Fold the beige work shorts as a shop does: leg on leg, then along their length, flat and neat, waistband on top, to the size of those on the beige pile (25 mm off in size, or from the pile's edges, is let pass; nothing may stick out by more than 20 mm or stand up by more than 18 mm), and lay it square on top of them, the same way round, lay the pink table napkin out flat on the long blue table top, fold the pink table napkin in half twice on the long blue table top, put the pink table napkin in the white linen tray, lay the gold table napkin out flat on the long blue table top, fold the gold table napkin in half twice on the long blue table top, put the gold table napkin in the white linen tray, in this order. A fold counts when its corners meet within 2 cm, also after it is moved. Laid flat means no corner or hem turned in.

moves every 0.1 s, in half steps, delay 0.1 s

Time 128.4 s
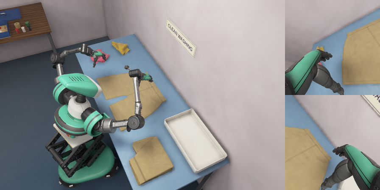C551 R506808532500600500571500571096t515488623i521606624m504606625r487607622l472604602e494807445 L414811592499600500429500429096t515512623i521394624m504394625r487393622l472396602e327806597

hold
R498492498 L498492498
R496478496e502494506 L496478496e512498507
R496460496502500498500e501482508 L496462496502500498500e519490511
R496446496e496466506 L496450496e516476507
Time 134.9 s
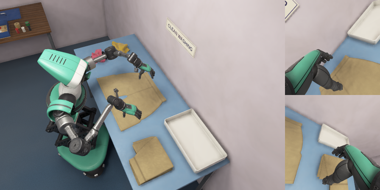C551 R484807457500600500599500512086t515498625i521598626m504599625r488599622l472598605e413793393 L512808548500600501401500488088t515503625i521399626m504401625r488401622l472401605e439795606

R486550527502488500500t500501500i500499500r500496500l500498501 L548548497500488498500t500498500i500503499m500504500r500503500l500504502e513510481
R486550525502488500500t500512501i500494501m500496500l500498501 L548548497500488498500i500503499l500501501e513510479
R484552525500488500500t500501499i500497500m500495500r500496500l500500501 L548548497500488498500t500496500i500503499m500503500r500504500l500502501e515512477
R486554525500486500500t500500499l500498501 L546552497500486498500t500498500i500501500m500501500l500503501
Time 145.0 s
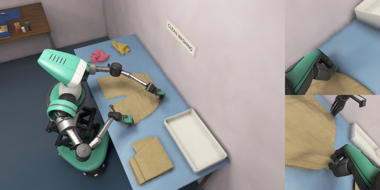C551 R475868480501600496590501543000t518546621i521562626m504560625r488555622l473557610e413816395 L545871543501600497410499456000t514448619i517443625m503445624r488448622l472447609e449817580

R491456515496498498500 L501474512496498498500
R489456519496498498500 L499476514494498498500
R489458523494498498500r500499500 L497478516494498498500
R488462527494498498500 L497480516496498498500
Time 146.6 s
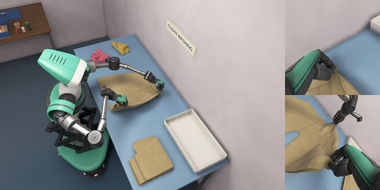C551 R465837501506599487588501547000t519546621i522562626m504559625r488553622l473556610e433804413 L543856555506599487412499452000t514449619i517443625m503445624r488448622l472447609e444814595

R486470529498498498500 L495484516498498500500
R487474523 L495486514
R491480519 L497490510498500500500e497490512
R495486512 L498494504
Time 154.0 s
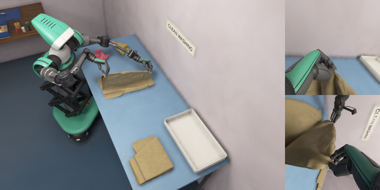C551 R428818569530563428592499538000t518546621i522562626m504559626r488553622l473555610e370777513 L521843605534548419408502462000t514449619i517443625m503445624r488448622l472447609e414827686

R509492485482496493500e491468509 L512496493475496492500
R509492487484496495500e493474510 L510498493480496493500
R505494490488498497500 L510498495486496495500
R502494494492498497500 L506496496490498495500
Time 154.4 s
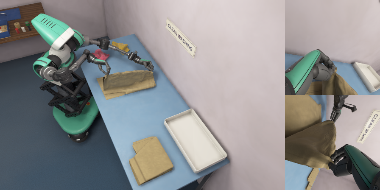C551 R430816566536551422591500541000t518546621i522562626m504559626r488553622l473555610e369770514 L523841604539531413409500459000t514449619i517443625m503445624r488448622l472447609e412833683

R500496496
R500498498498500498500
Li503520492m501506497
hold
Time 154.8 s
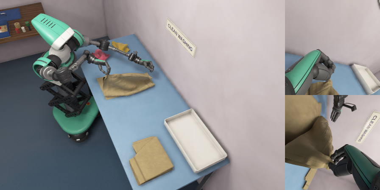C551 R431816565537547420591500542000t518546621i522562626m504559626r488553622l473555610e368769515 L524841603540526412409500458000t513448619i517443625m503446624r488448622l472447609e412835681

Lt501508505i502505500m501503501r500505500l500504500
Ri498477491 Lt500510506i498504501r500501500l501500500
Lm500503501l501500500
Lt502494498i498511496m500503498
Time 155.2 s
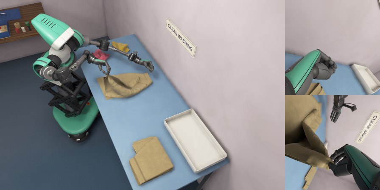C551 R431816565537547420591500542000t518546621i522562626m504559626r488553622l473555610e368769515 L524841603540526412409501458000t514452622i522445627m504448626r488451622l473448609e412835681

Lm500504498l500499500
Lt501500500i499506498m500502499
Lt501503501m500501500
Lt501503500i500505498
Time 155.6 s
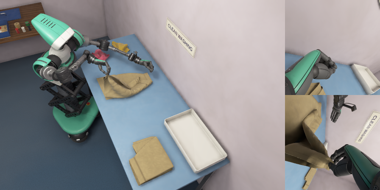C551 R431816565537547420591500542000t518546621i522562626m504559626r488553622l473555610e368769515 L524841603540526412409500458000t514451622i522445627m504448626r488449622l473447609e412835681

Li500505498
hold
L498500502502500502500i499504499
L494502502506500504500
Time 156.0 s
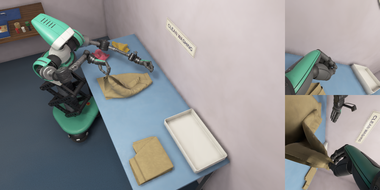C551 R431816565537547420591500542000t518546621i522562626m504559626r488553622l473555610e368769515 L524841603540526412409500458000t514453622i523447626m504449626r488449622l473447609e412835681

L488502503512498507500t500503501i500502500m500499500r500499500l500499500
L484502503519498509500t500505501i500501500r500498500l500498500
L482504503523498511500t500513502i501493501m500492501r500493500l499493500
L480508503527498514500t500509502i500497500m500497500r500497500l500497500
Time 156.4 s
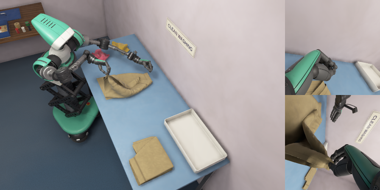C551 R431816565537547420591500542000t518546621i522562626m504559626r488553622l473555610e368769515 L522842604540537416410500457000t514456622i523446627m504448626r488448622l473446609e412833684

L478508503527500516500t500509501i499494499m500494500r500493500l500494500
L478506505527500516500t500502500i499494500m500500499r500499500l500498500
L478508505529498514500t500505500i499490500m500495499r500494500l500494500
L478508503529498514500t501501500i500498499m500499499r500499500l500499500
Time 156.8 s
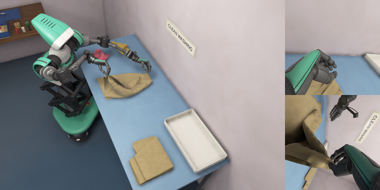C551 R431816565537547420591500542000t518546621i522562626m504559626r488553622l473555610e368769515 L518845605536555424410499456008t514465624i522442626m504442626r488442622l472440609e413828686

L478508501529498514500t501506500i500496499m500493500r500493500l500494500
L478508503529498516500t501501500i500501499m500498500r500498500l500499500
L478510503529498516500t500506501i499495500m500493501r500493500l500493500
L478508501527498514500t500501501i499499500m500498500r500498500l500498500e513478487
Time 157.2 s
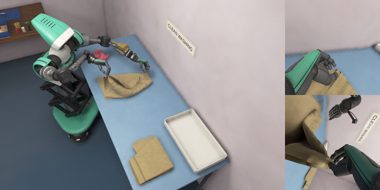C551 R431816565537547420591500542000t518546621i522562626m504559626r488553622l473555610e368769515 L512848607529575441411499454017t515469624i522437626m504438625r488437622l472435609e415825684

L478508501527498514500t500506501i500493500m500493500r500493500l500493500
L480508503529500516500t501500500i500500499m501500500r500500499l500500499
L480510503529500516500t500505500i500495500m500495500r500495500l500495500
L478512501527498516500t500500499i500501500m500501500r500501500l500501500
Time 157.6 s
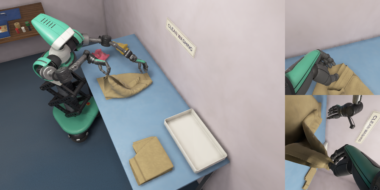C551 R431816565537547420591500542000t518546621i522562626m504559626r488553622l473555610e368770515 L508850608521588458412499453025t515473625i521434625m504433625r488433622l472431609e418821681

L478510501527498514500t500506500i500494500m500495500r500495500l500494500
L478510501529498514500t500501500i500499500m501500500r500500499l501500500
L480510503529498514500t500506500i500494500m500494500r500494500l500494500
L480512501529498516500t500501500i500499500m500499500r500499500l500499500
